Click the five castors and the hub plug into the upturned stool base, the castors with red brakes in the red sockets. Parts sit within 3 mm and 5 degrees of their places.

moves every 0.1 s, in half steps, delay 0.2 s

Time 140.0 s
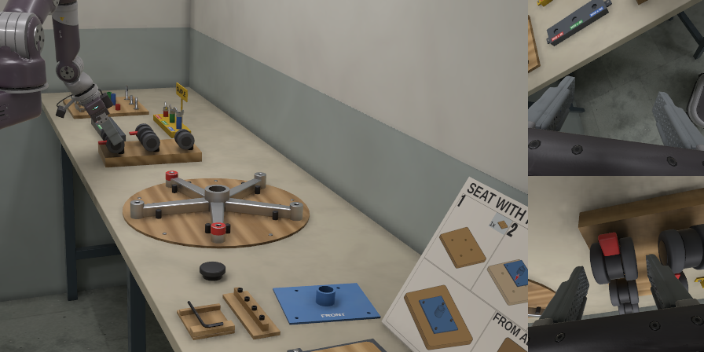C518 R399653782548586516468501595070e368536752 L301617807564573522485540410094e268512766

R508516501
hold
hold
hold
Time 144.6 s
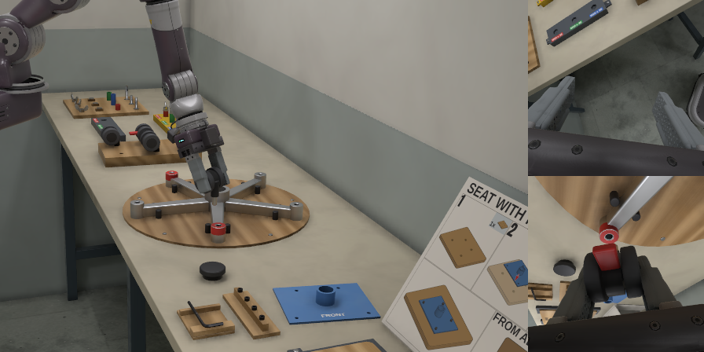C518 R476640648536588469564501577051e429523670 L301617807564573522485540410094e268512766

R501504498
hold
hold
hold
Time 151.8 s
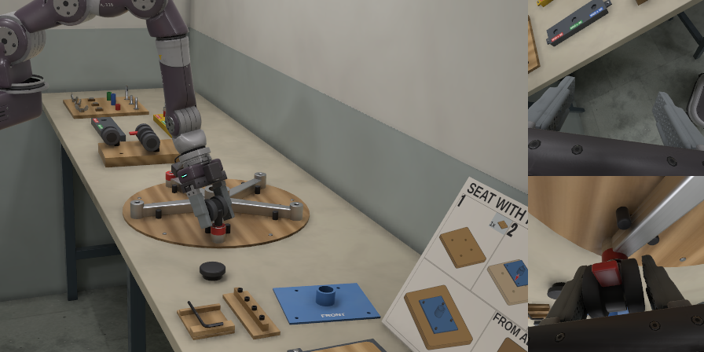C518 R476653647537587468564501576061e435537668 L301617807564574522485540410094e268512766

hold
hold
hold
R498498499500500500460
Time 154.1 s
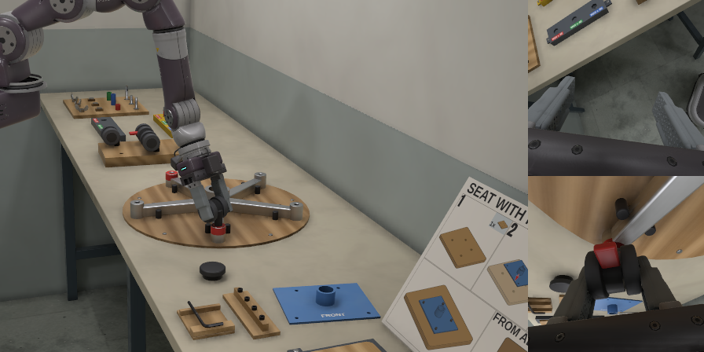C518 R476651647538587467564501576051e435536668 L300618807564573522485540410094e268512767

hold
hold
hold
hold
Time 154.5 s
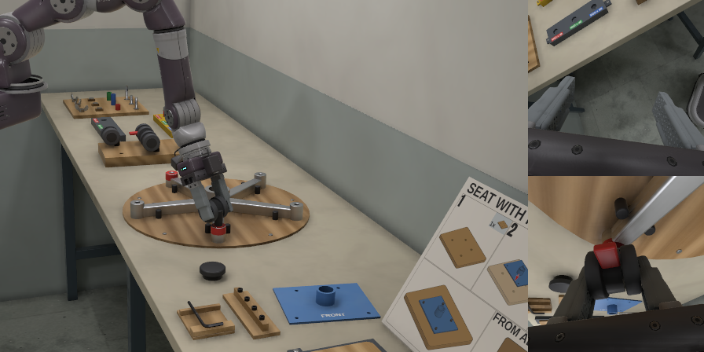C518 R476651647538587468564501577051e434535668 L301617807564573522485540410094e268512766

hold
R503498499
R503494499
hold
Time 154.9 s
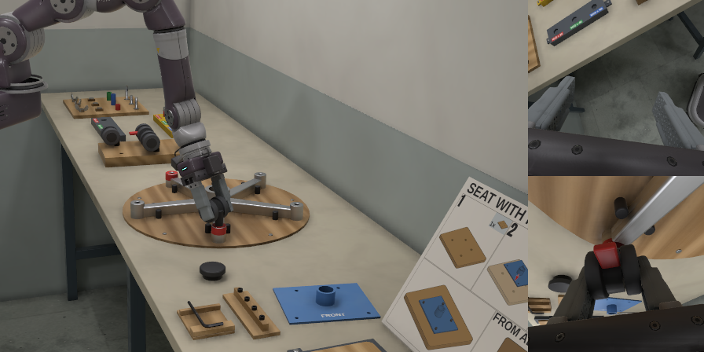C518 R476651647538587468564501577051e434535668 L301617807564573522485540410094e268512766

R501492498
hold
hold
R501494498500502500519
R501496498
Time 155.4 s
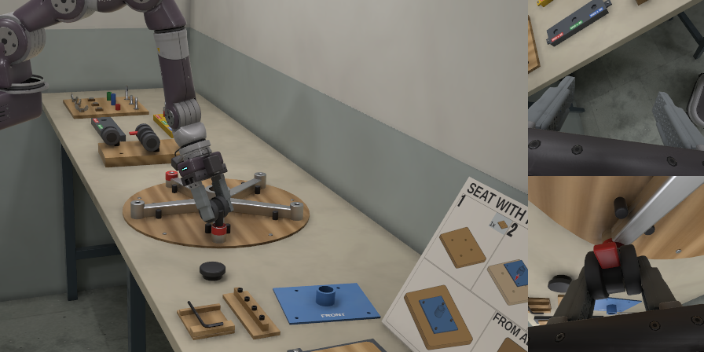C518 R477651647538587468564501577051e434535668 L301617807564574522485540410094e268512766

hold
hold
L498500499
hold
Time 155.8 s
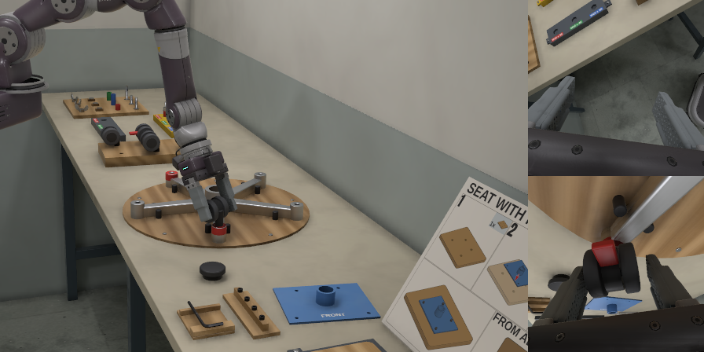C518 R477651647537587468565501576070e434535668 L301617807564574522485540410094e268512766

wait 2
R495476502
R490450509500498500500
R482432523500496500500
R475428541500494500500
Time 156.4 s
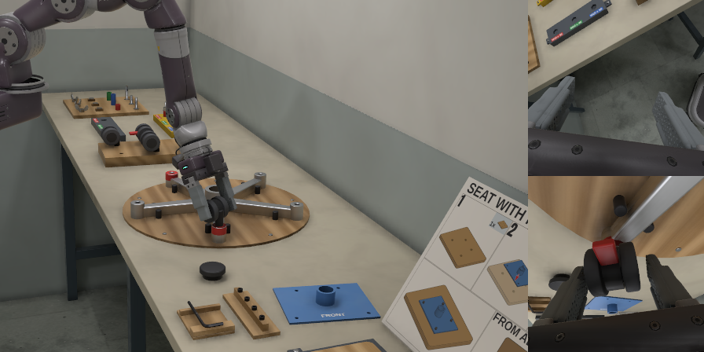C518 R477647647537587468565501576070e432530669 L302617807564574522485540410094e268512766

R462442567500492500500
R454460587500490500500
R451476594500488500500
R451484594500484500500
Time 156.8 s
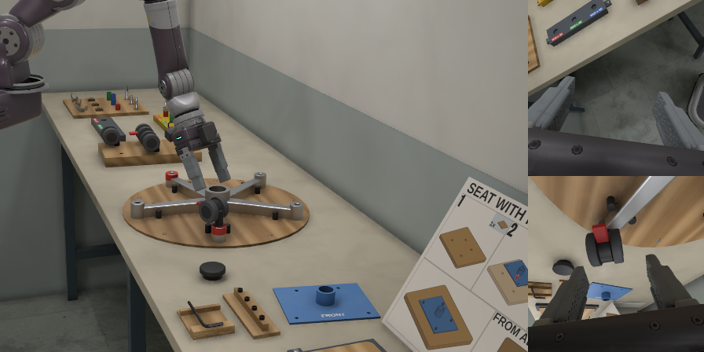C518 R469633662540587470559500580070e425517679 L301617807564573522485540410094e268512766

R446488595501482498500
R446490597501482498500
R444492596500482500500
R444492596500480500500
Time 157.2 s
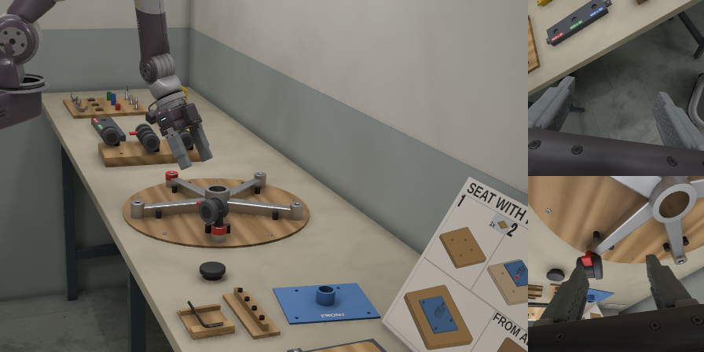C518 R459631681544586474550500586070e418513694 L301617807564574522485540410094e268512766

R445494594501478498500
R443496593501478498500
R441498593501478498500
R442498595503478499500
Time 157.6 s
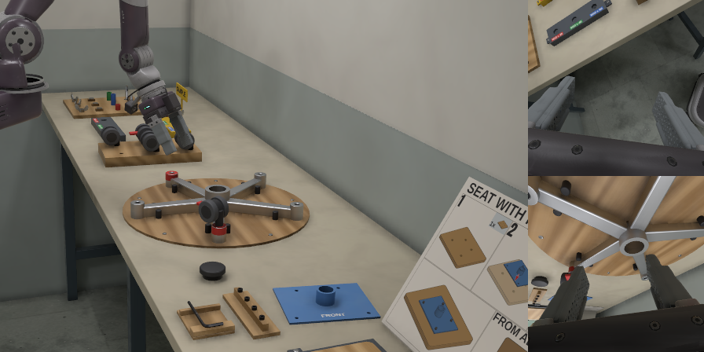C518 R448629702549585481536500593070e409512710 L301618807564574522485540410094e268512766

R442498595503478499500
R440500594501476498500
R438500594500476500500
R439502592500478500500
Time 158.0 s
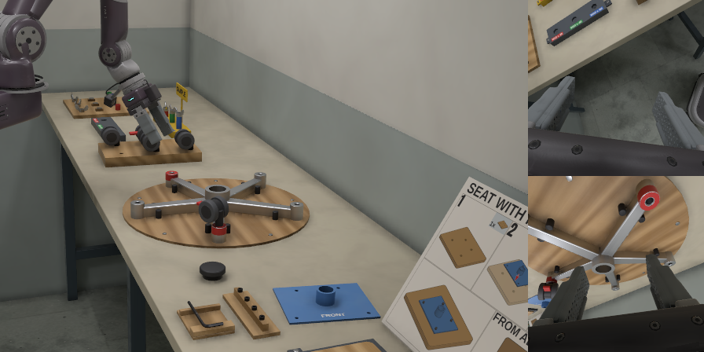C518 R433629726553584490518500598070e396512723 L301617807564574522485540410094e268512766

R438502594503476499500
R437504591503476499500
R435504592501478498500
R435506592500478500500
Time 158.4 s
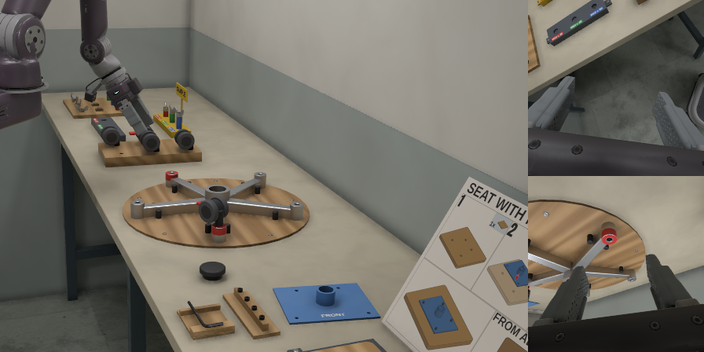C518 R421629744555584498503500600070e382514733 L301618807564574522485540410094e268512766

R435506592502478501500
R433506590503480499500
R433508590501482498500
R433512590500482500500
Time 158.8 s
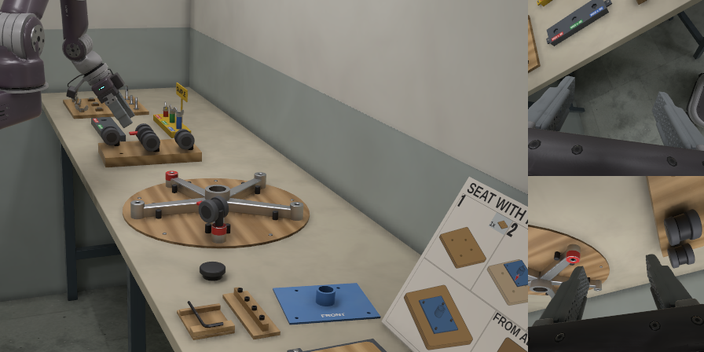C518 R407631764555583507488500599070e370517741 L301618807564573522485540410094e268512766

R433514590502482501500
R437516587503484499500
R444522581503486499500
R454526570502490501500
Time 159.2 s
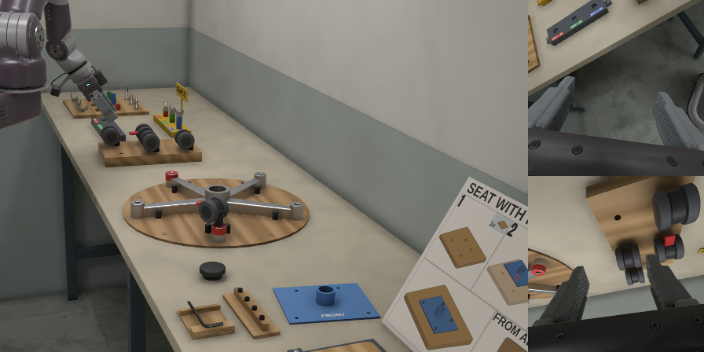C518 R391634786555582514474501597070e360525747 L301618807564573522485540410094e268512766

R473528550502492501500
R492528529502494501500
R500518515
hold
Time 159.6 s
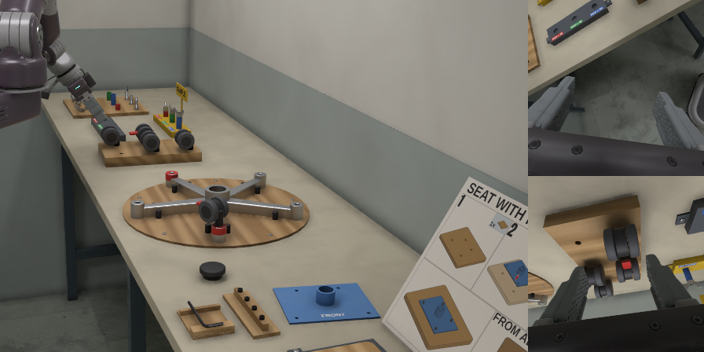C518 R384640798554582517469501595070e356534751 L301618807564573522485540410094e268512766

hold
hold
hold
hold
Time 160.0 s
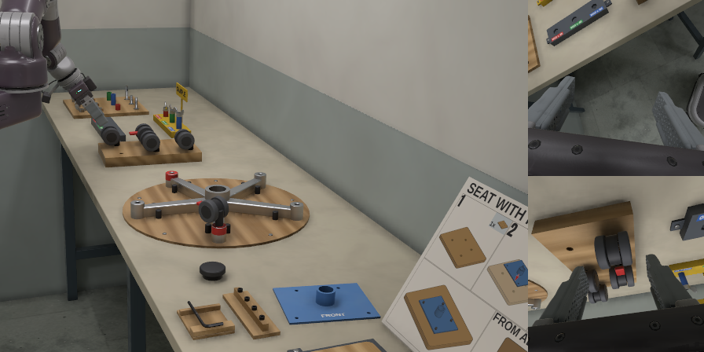C518 R384641799554582518468500595070e356535752 L301618807564573522485540410094e268512766

R503498497
R504498495
hold
hold
hold
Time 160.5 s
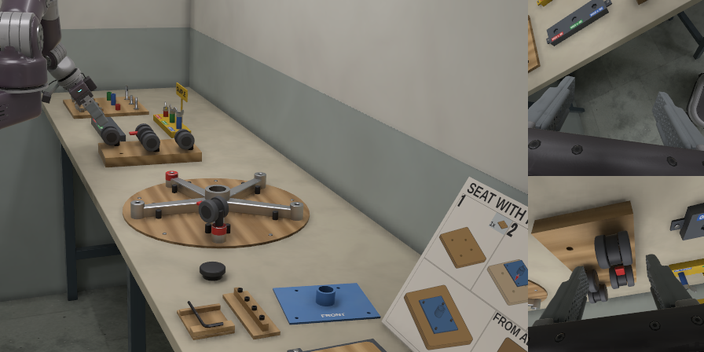C518 R385641799554582518468500595070e356535752 L301618807564573522485540410094e268512766

R513512501
R522526505
R526532506
R524532505500500500500
R524532505
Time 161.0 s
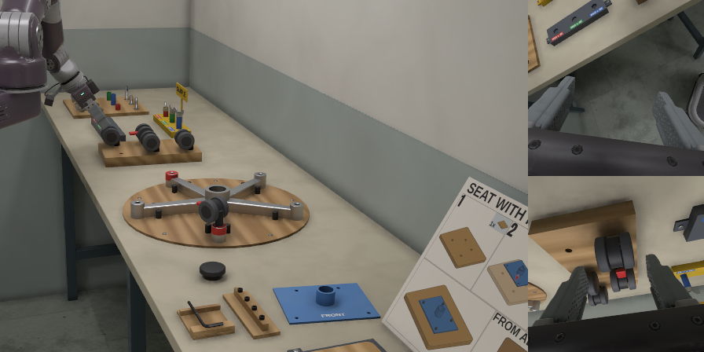C518 R388646800554582518468500595070e358539753 L301618807564573522485540410094e268512766

R524532505
R522530505
R518526503
R511512500
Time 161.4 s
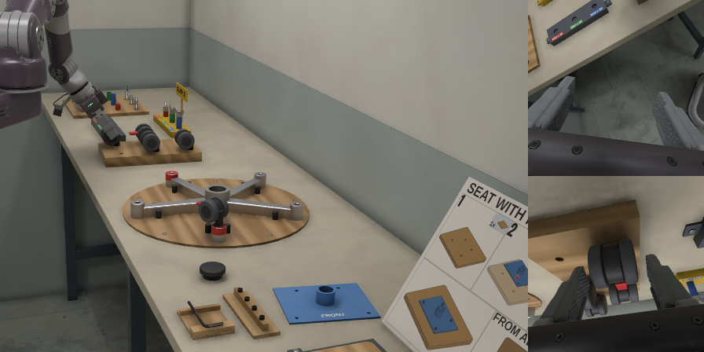C518 R394653802554582517469501595070e362547755 L301618807564573522485540410094e268512766

R503502497
hold
hold
R501498498500500500460
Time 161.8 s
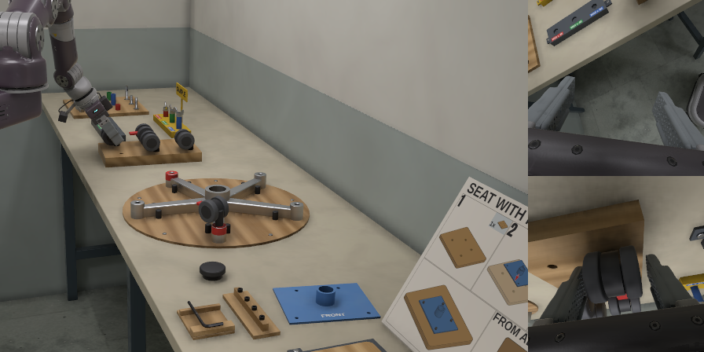C518 R395655802554582518468500595070e363548756 L301618807564573522485540410094e268512766

R501498498500500500460
R502498496500500500460
R502498496500500500490
R501498498500500500490
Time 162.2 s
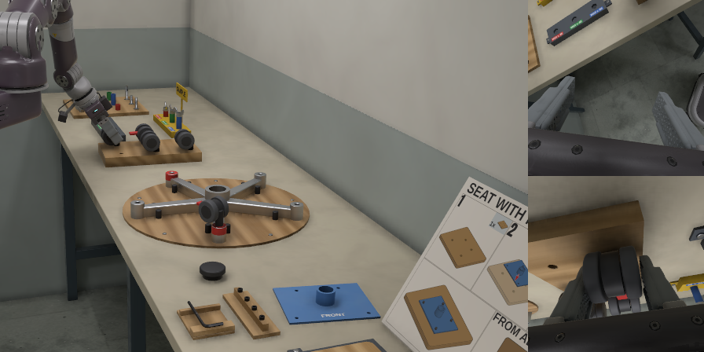C518 R395655802554582518468500595051e363548756 L301618807564573522485540410094e268512766

R501498498500500500490
hold
hold
hold
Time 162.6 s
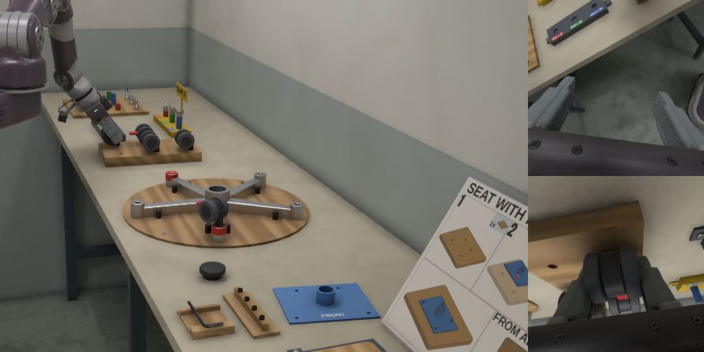C518 R395655802554582517468501595051e363548756 L301618807564573522485540410094e268512766

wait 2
R502474496
R504450495
R518430482500502500500
R536422465500506500500
R554430446500510500500
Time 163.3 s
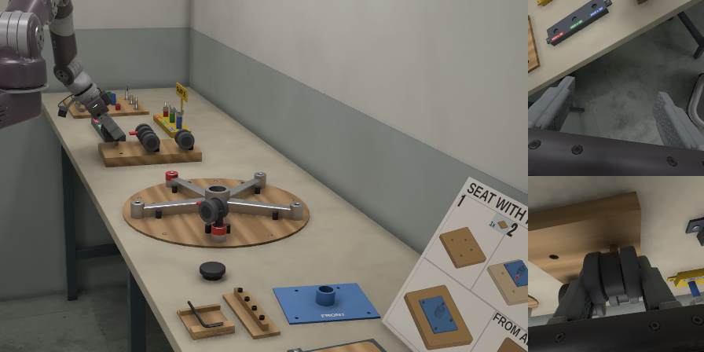C518 R396646801554582518468500595051e364540753 L301618807564573522485540410094e268512766

R568444433500510500500
R577456428500512500500
R580464425498512499500
R581470423498512499500
